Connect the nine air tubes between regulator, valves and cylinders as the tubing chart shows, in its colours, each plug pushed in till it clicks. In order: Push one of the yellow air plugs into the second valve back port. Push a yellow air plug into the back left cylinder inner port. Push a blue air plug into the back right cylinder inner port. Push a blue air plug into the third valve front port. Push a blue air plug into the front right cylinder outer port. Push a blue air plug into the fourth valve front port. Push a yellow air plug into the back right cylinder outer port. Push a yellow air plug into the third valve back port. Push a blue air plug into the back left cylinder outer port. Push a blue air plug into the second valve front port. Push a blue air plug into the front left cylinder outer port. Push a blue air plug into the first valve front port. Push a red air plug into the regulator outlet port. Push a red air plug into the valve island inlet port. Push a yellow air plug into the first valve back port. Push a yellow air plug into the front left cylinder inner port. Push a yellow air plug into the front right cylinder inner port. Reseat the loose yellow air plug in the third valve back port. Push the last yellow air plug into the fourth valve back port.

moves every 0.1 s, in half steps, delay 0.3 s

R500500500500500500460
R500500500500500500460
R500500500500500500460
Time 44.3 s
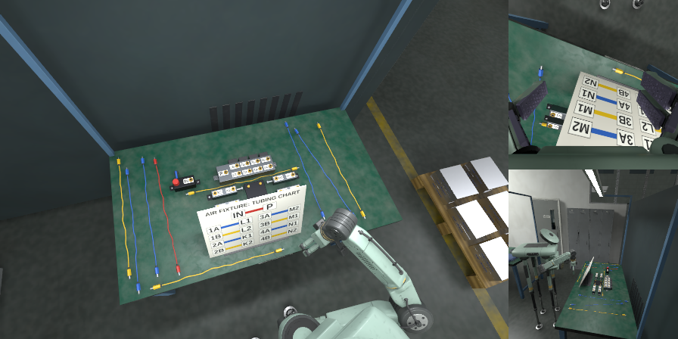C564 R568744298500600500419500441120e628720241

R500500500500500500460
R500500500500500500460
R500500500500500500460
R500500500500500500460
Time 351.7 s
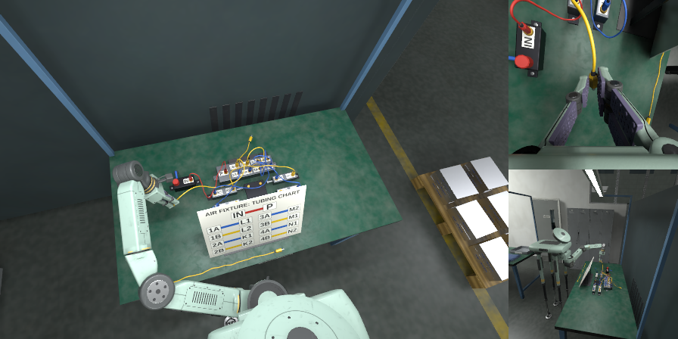C564 R432752337540592498539481410012e436718255

R573476523520508467500e491530489
R582484524520508467500e488538492
R591494526519508466500e485550495
R598506527518508468500e485556495
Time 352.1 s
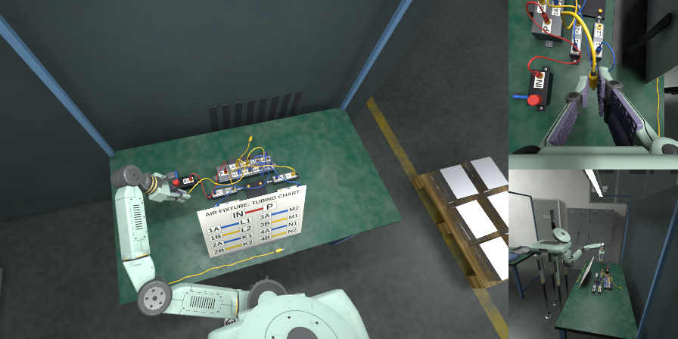C564 R446745341560580509531488406012e434723253

R604520524518508470500e486562498
R604536521515508473500e489564498
R596552515513508476500e490570499
R589566511510506482500
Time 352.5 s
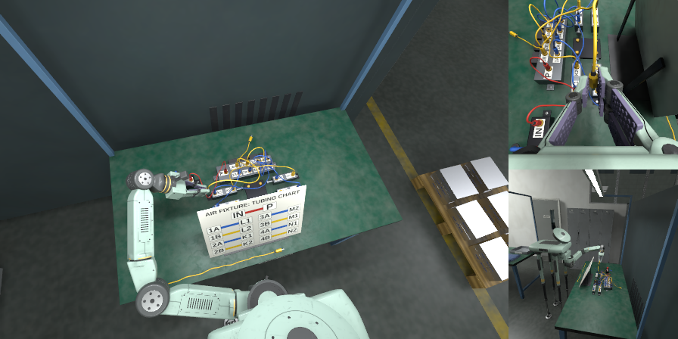C564 R466746346576563514523494403012e431734252

R572580502509504487500
R559588493508504491500
R539582489
R522562490501502498500
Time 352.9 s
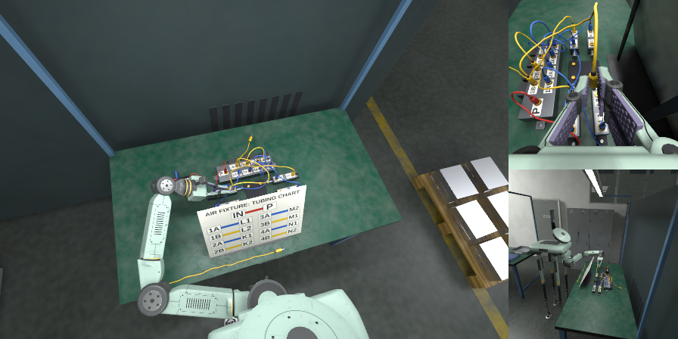C564 R484759348585551515518499402012e430748251

R511534494
hold
hold
hold
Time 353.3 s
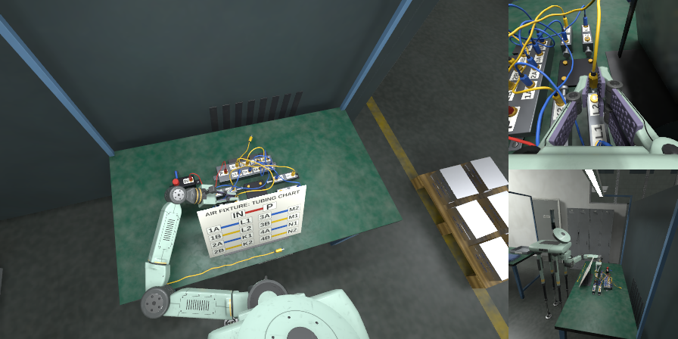C564 R490771346586548515517501401012e430758249

hold
hold
R497500500
hold
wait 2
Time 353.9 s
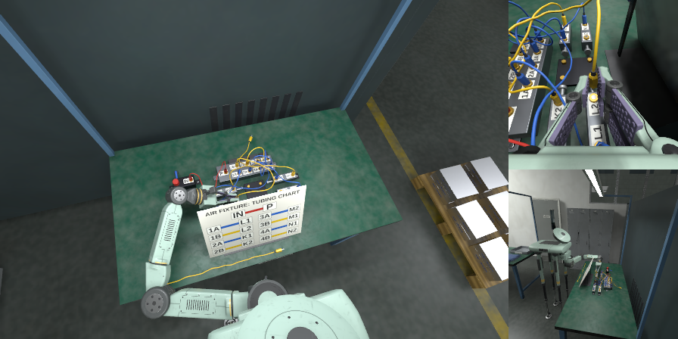C564 R490772346586549515517501401012e430758249

R502522501501500498500e501510496
R503540500e502522494
R503540500e502524494
R500528500e501514496
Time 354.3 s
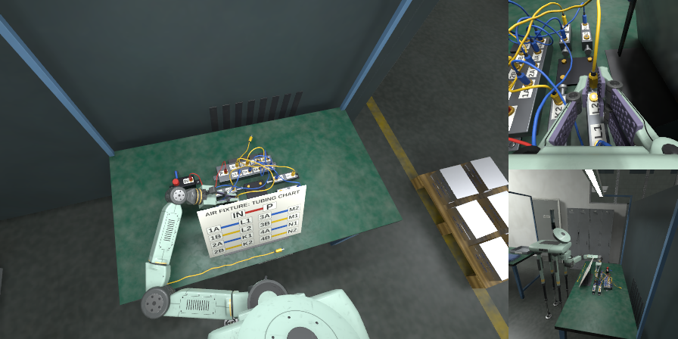C564 R490772346586549515517501401012e430758249

R500522500500500500500e500506500
R500520500
R502518501
R500516503
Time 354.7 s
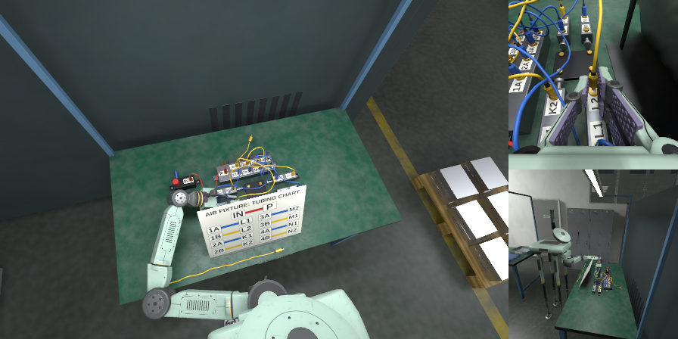C564 R490780346586548515517501401012e430762247

R500514503
hold
hold
R502514501
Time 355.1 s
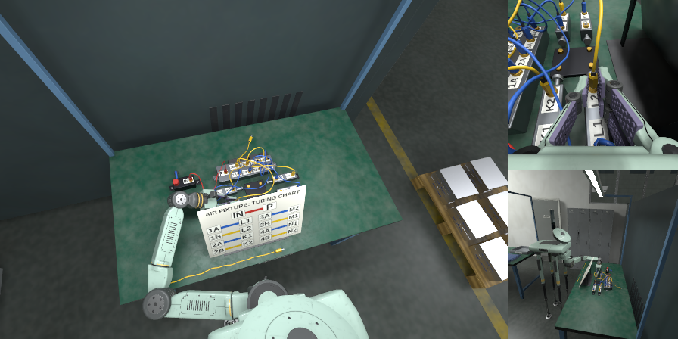C564 R490782346587547516517501401012e430763247

R502520501
R502526501
R502530501
hold
hold
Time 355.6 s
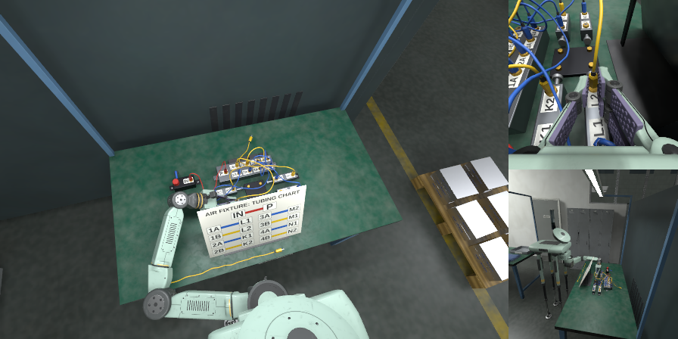C564 R490783346587547516517501402012e431764247

hold
R502516501
R502508501
R502504501
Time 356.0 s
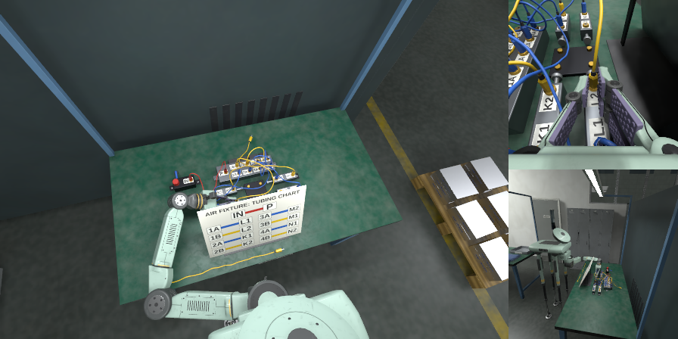C564 R490783346588545516517502401012e431765247

R500498500
hold
hold
hold
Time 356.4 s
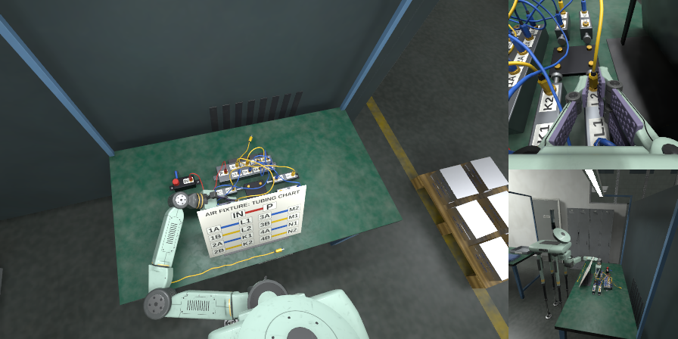C564 R490783346587547516517501401012e431764247

R499498502
R499498502500500500512
hold
hold
hold
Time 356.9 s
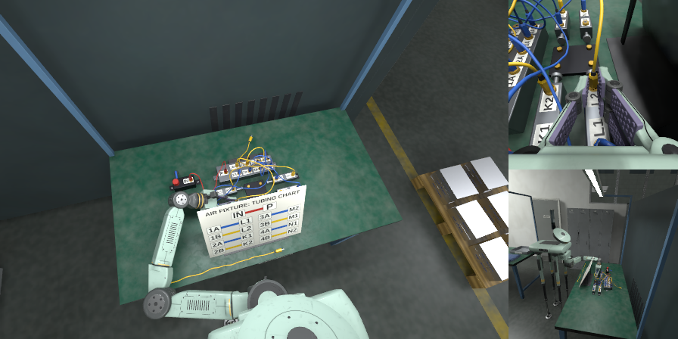C564 R490783346586548515517501401012e431764247

hold
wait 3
R489494498
R476484495500500500503
R460466491
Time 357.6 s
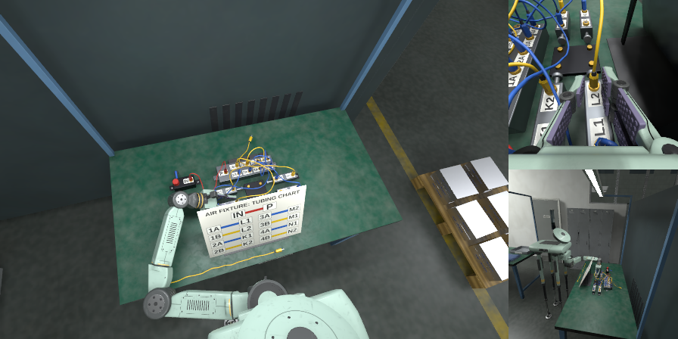C564 R490783346586548516517501401024e431764247

R453450491
R469436497
R490428502499502502500e497454513
R505424504e498452511
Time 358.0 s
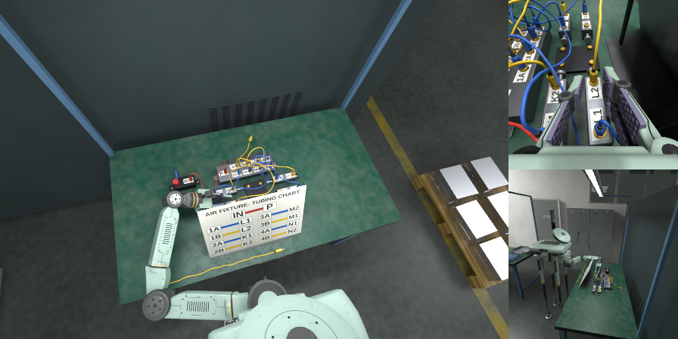C564 R483776345586548516517501402027e430761246

R507428504500500500500e498458511
R500466500
R494508495500500497500
R493518496
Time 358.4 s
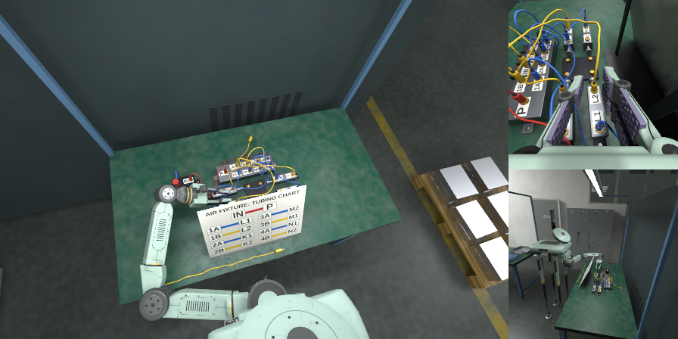C564 R482761345586549515517501401027e430751248

hold
hold
hold
R499500502500498500500
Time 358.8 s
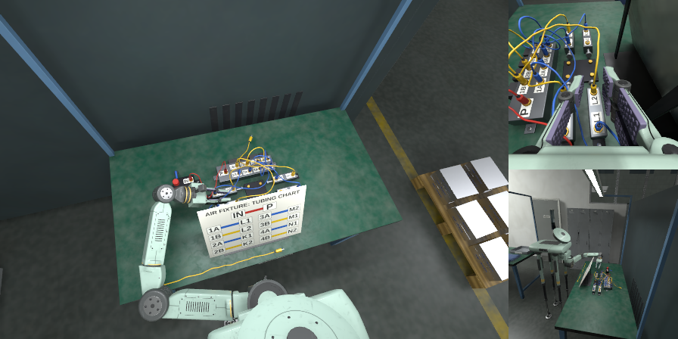C564 R481762345587548515517501401027e430753247

R489492512503494503500
R474476530508486507500e500490503
R453454551512476511500e499488510
R432432568515464513500e501482508
R411402581521454513500e501474511
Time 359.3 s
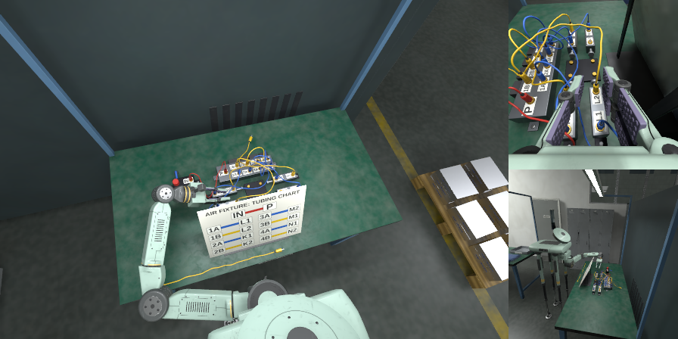C564 R479761347586548518520502402027e430753247

R391370586528446511500e501470517
R370332583535438509500e502466515
R352298570541430501500e504464511
R337262547548426494500e505460515
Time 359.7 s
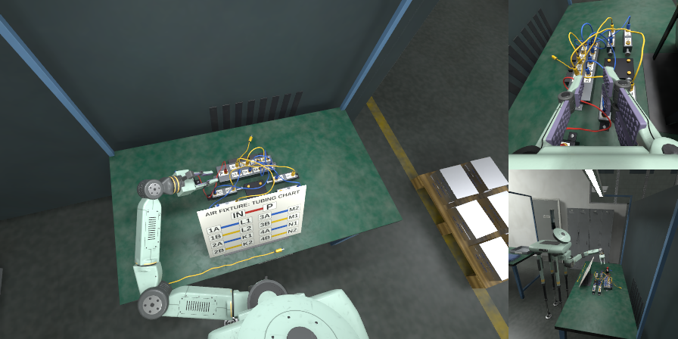C564 R461740364570551551548519415027e430747251

R331242512554428486500e507462514
R321226474562428477500e507460514
R324234434566434470500e506462511
R324246397568440464500e508464509
